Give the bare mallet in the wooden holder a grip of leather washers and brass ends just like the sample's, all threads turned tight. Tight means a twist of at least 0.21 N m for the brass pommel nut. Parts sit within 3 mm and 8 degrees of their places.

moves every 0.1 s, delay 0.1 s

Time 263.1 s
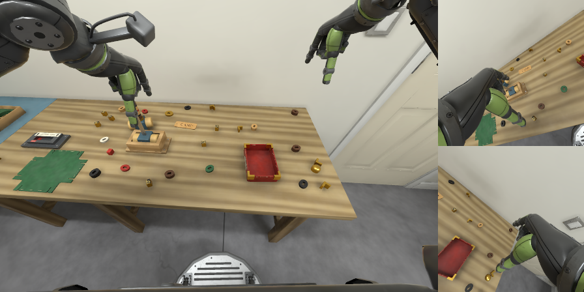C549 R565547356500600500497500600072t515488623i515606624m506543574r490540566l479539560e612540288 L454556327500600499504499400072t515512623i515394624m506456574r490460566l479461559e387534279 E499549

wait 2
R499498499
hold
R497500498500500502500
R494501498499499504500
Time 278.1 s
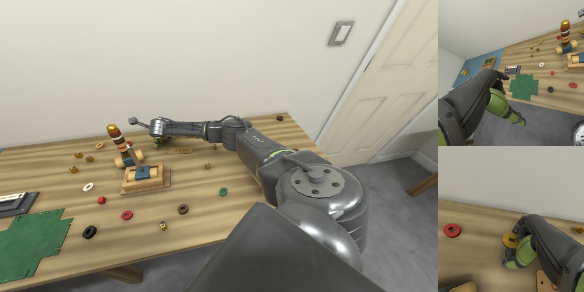C545 R425638391461592503507500600025t516519606i516574607m507543574r490540566l479539559e514582341 L397557260501600500575499434072t515512623i515394624m506456574r490460566l479461559e385535179 E452545

hold
Rt499498500i500500501
Rt499502500i500497499m500500499r500500499l500500499
Rt500506499i501493498m500500497r500500497l500500497
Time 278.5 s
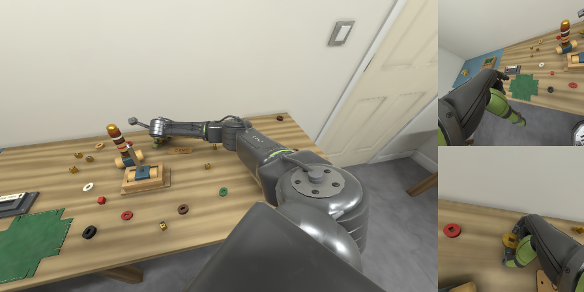C545 R425638391461592503507500600022t517520606i517571608m507543574r490540566l479539559e514582341 L397557260501600500575499434072t515512623i515394624m506456574r490460566l479461559e385535179 E452545

Rt501509498i502491497l501500497
Rm500500497r500500497
R501498499i501493498m500500497r500500497l501501498
R501494499t500505499i500495499m500500497r500500497l500500498
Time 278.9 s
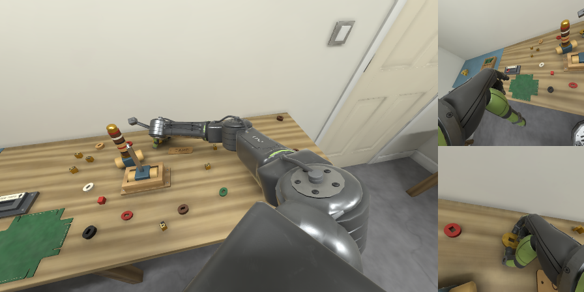C545 R425638390461592503507500600020t517522606i518570607m507544571r490540563l479539556e514582341 L397557260501600500575499434072t515512623i515394624m506456574r490460566l479461559e385535178 E452545

R502487498m500500497r500500497l500500498
R504477495500499500500m500500497r500500497l500500498
R506468490500497500500m500500497l500501498e513486508
R509461483500496500500t501505498i501494498m500500497r500501498l500501498e518484509
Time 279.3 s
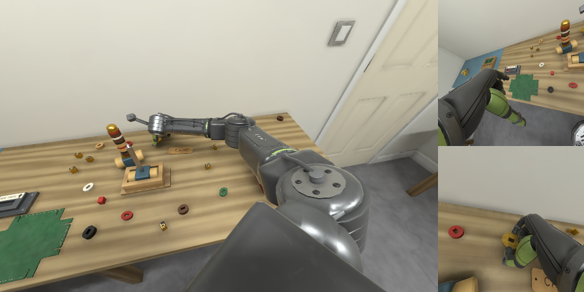C545 R426631389461592502506500600020t517522607i517570608m507544567r491540559l479540553e517581342 L397557260501600500575499434072t515512623i515394624m506456574r490460566l479461559e385535178 E452545

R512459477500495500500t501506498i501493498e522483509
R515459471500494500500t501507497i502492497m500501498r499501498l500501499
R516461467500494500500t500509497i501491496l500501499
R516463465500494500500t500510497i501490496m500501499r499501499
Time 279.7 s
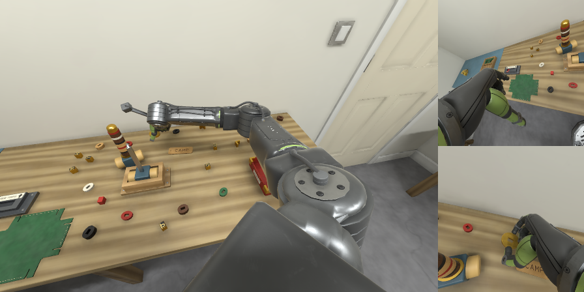C545 R431614378461592500498499600020t517522607i517570608m507544564r490541557l478541552e526573346 L397557260501600500575499434072t515512623i515394624m506456574r490460566l479461559e385535178 E452545

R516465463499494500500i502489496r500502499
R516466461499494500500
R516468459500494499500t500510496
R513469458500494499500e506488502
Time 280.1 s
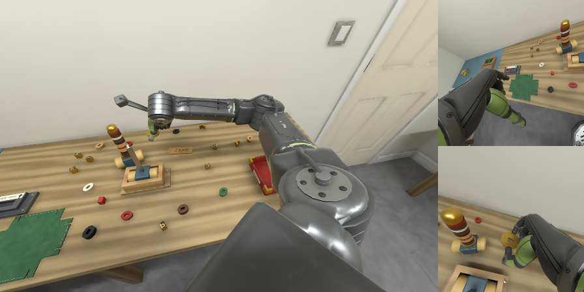C545 R438600362461592497490499599020t517522607i517570608m507545563r490543556l478542551e534569348 L397557260501600500575499434072t515512623i515394624m506456574r490460566l479461559e385535178 E452545

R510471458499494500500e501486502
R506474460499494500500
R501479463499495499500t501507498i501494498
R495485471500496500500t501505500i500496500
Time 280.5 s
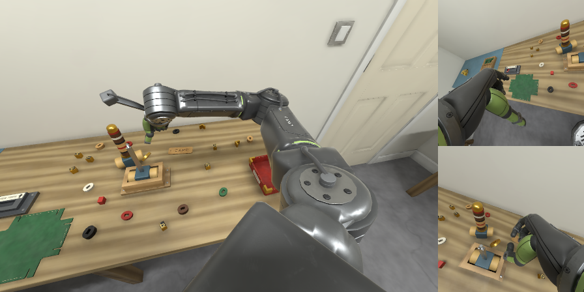C545 R442588345461592493482499598006t517532603i519559604m507545563r490543556l478542551e536564349 L397558261501600500575499434072t515512623i515394624m506456574r490460566l479461559e385535179 E452545

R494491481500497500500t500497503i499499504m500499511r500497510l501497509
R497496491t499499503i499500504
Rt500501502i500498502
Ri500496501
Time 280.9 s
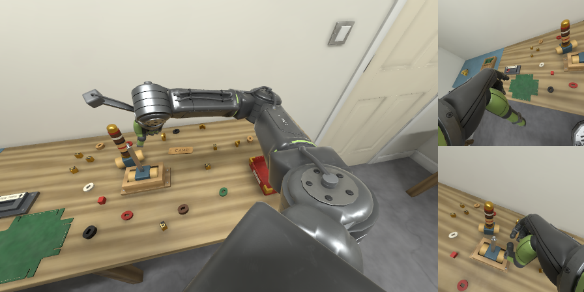C545 R440585338462592492478500598003t517533606i518558608m507544573r490540565l479538559e531563349 L397558261501600500575499434072t515512623i515394624m506456574r490460566l479461559e385535179 E452545

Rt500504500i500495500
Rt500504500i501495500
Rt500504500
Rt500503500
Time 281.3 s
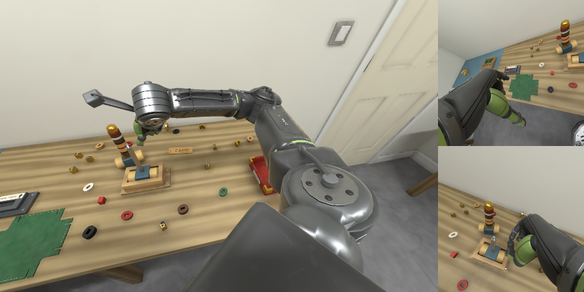C545 R440585338462592492478500598000t518537606i519552608m507544574r490540566l479539560e531563349 L397558261501600500575499434072t515512623i515394624m506456574r490460566l479461559e385535179 E452545

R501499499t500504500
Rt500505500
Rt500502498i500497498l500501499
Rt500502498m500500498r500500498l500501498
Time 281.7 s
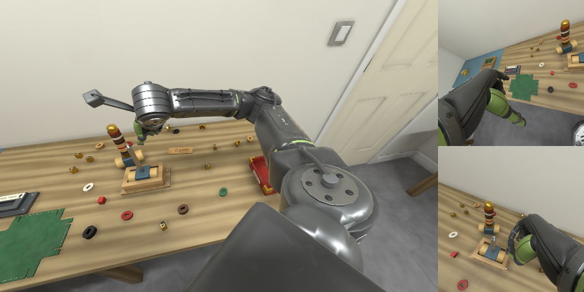C545 R440585338462592492478500598000t517540607i519552609m507544574r490540566l479539560e531563349 L397558261501600500575499434072t515512623i515394624m506456574r490460566l479461559e385535179 E452545

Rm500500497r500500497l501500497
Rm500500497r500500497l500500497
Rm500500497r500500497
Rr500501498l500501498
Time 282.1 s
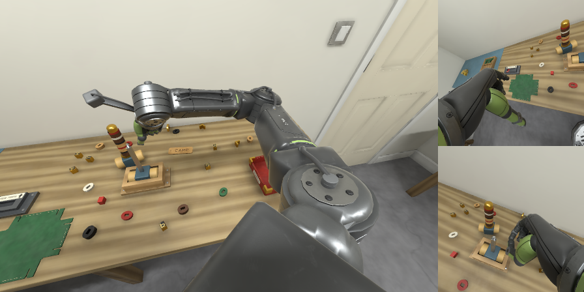C545 R440585338462592492478500598000t517540606i519551608m507544571r490540563l479539556e531563349 L397558261501600500575499434072t515512623i515394624m506456574r490460566l479461559e385535179 E452545

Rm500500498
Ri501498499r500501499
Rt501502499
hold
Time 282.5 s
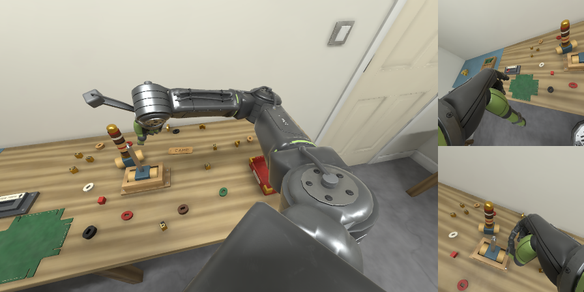C545 R440585338462592492478500598000t517540606i520551608m507544568r490541561l479540555e531563349 L397558261501600500575499434072t515512623i515394624m506456574r490460566l479461559e385535179 E452545

R503501504501498498500t500499499i499501499m500500501r500500501l500500501
R507504511501494496500t499491500i498511500m500499503r500500502l500500502
R508507518502490494500t499486501i498519500m499499505r500501503l500500503
R507510522503488492500t500485501i498517500m499500502r500500503l500500502
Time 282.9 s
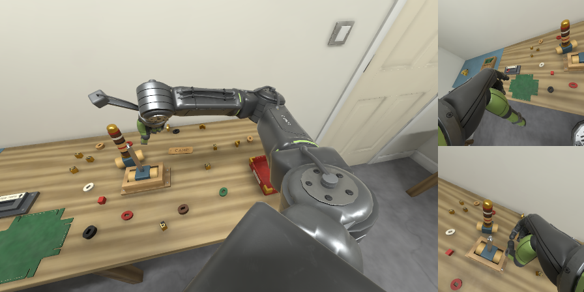C545 R442587341466594491472500596001t517535606i518558608m507543571r490541562l478540556e533562349 L397558261501600500575499434072t515512623i515394624m506456574r490460566l479461559e385535179 E452545

R505512523504487491500i499510500m500500502l500500502
R502512523504486490500i499504500m500500502
R500512523505486490500i500501500m500500502r500499501
R499511523506486491500l501499501
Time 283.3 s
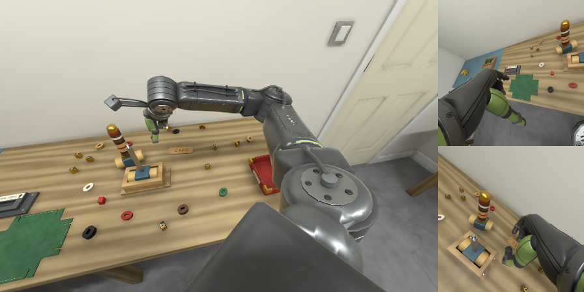C545 R444593352483598491453500588020t517523607i517572608m506543574r490541565l478540559e538562349 L397558261501600500575499434072t515512623i515394624m506456574r490460566l479461559e385535179 E452545

R498512523506486492500r500499501
R498512522506486492500
R498513522507486492500
R497512522508486492500
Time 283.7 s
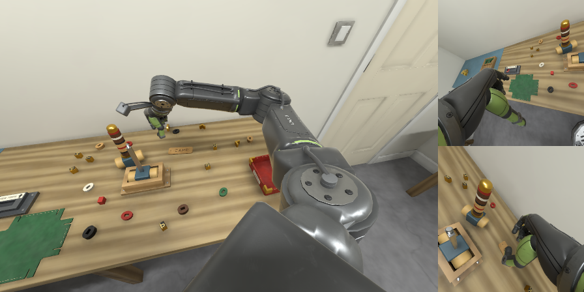C545 R443598362497600498435500576020t517522607i517572608m506543574r490540566l479539560e537563349 L397558260501600500575499434072t515512623i515394624m506456574r490460566l479461559e385535178 E452545

R497512522508486493500
R496512522508486493500
R497513522509486494500e495500500
R496513522509486494500e495499500
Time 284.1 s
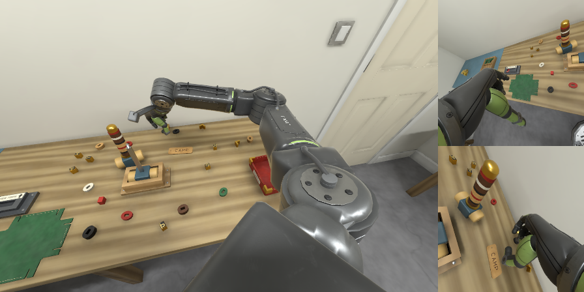C545 R442605373508599510421500561020t517522607i517572608m506543574r490540566l479539560e534563349 L397558260501600500575499434072t515512623i515394624m506456574r490460566l479461559e385535178 E452545

R496513522509486495500
R496513521510486495500
R497513521510486496500
R497513521510486496500
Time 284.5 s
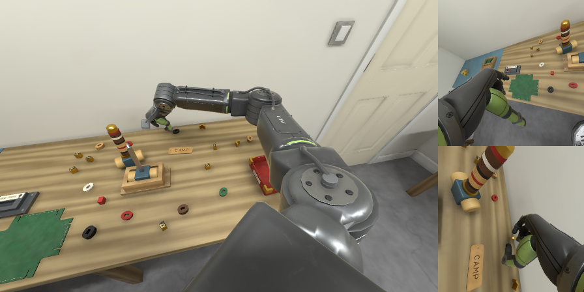C545 R440611384512596526409500542020t517522607i517572608m506543574r490540566l479539560e532564349 L397557260501600500575499434072t515512623i515394624m506456574r490460566l479461559e385535178 E452545

R496513521511486497500
R496514521511486497500
R496514521511486498500
R496514521511486498500
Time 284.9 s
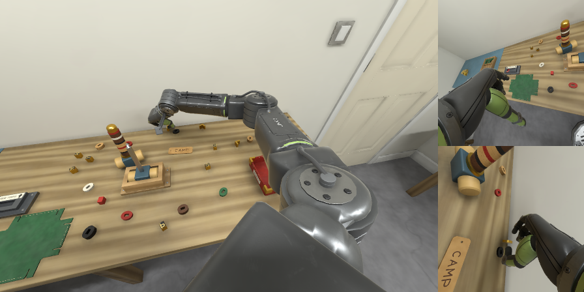C545 R438617394510590543402500522020t517522607i517572608m506543574r490540566l479539560e530566348 L397557260501600500575499434072t515512623i515394624m506456574r490460566l479461559e385535178 E452545

R497514520510487499500
R496514519509487500500
R497513517508489500500
R498511514507492500500
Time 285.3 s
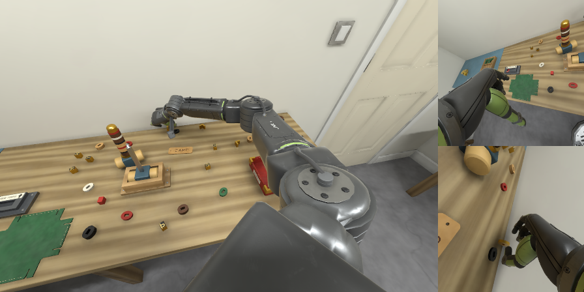C545 R436624404501582557400500502020t517522607i517572608m506543574r490540566l479539560e527569348 L397557260501600500575499434072t515512623i515394624m506456574r490460566l479461559e385535178 E452545

R498507509505495500500
R499504505
R500502502
R501500500
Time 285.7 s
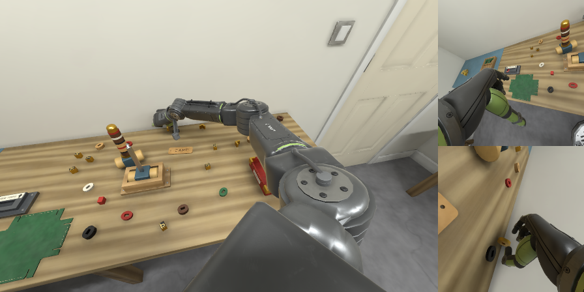C545 R435627408497579561400500496020t517522607i517572608m506543574r490540566l479539560e525571347 L397557260501600500575499434072t515512623i515394624m506456574r490460566l479461559e385535178 E452545

hold
hold
R500501501500499500500
R499504504
R499506506500499500500
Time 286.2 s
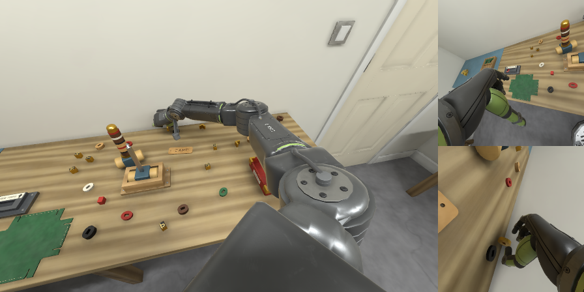C545 R435627409497579561400500495020t517522607i517572608m506543574r490540566l479539560e524571347 L397557260501600500575499434072t515512623i515394624m506456574r490460566l479461559e385535178 E452545

R499506507501498500500
R499507507
R499506506500499501500
R500504504500499501500
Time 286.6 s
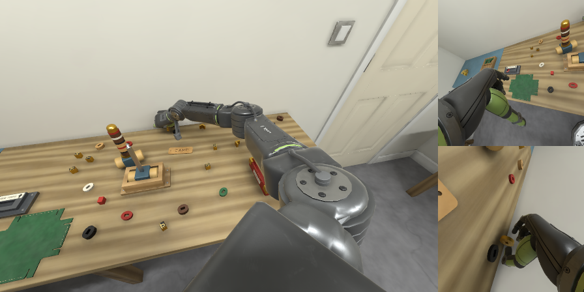C545 R434631412496579562400500493020t517522607i517572608m506543574r490540566l479539560e521573346 L397557260501600500575499434072t515512623i515394624m506456574r490460566l479461559e385535178 E452545

R500503502500499500500
R500501501
hold
hold
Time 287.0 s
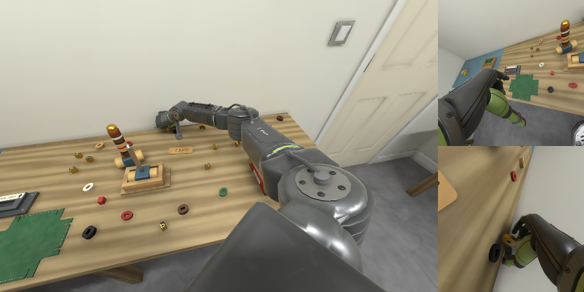C545 R434633414495579561400500492020t517522607i517572608m506543574r490540566l479539560e518575345 L397557260501600500575499434072t515512623i515394624m506456574r490460566l479461559e385535178 E452545

hold
hold
hold
R501497499
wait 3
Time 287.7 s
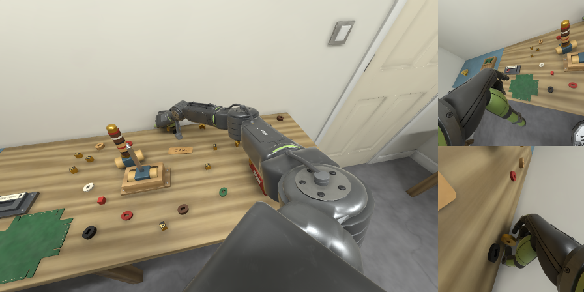C545 R434633414495579561400500492020t517522607i517572608m506543574r490540566l479539560e518575345 L397557260501600500575499434072t515512623i515394624m506456574r490460566l479461559e385535178 E452545

Rt500505500i500495500
hold
Ri500495500
Ri501495500
Rt500501500i501495500
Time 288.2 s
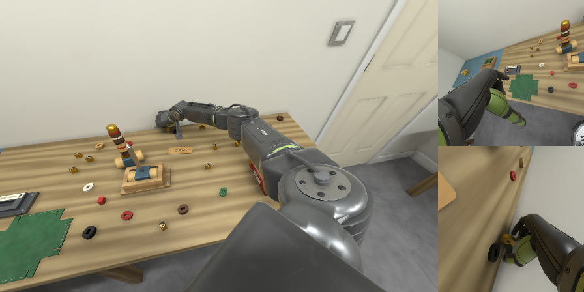C545 R434633414495579561400500492013t517527607i517566608m506543574r490540566l479539560e518575345 L397557260501600500575499434072t515512623i515394624m506456574r490460566l479461559e385535178 E452545

Rt500502500i500495500
Rt500503500i500495500
Rt500504500i500495500
Rt500504500i501495500
